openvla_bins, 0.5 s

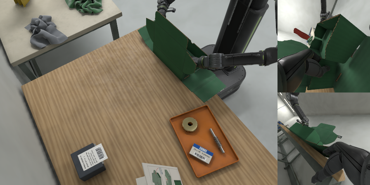R 148 -427 1511, -11 99 10, -15 8 -99, 73, tips 13 -4 105, 17 80 107, 4 82 105, -10 83 102, -24 83 88. L 257 -124 1257, -37 57 73, 51 78 -35, 0, tips 21 -38 103, 17 -46 105, 4 -41 103, -9 -36 99, -23 -47 91. Base. Camera 1872, -6 -49 -87

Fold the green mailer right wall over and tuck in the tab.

130 133 53 125 111 99 236 128 128 128 128 129 128 128 128 128 128 128 128 128 128 128 128 128 128 128 128 128 0 128 127 127 128 128 128 128 127 129 128 127 129 128 128 128 128 128 128
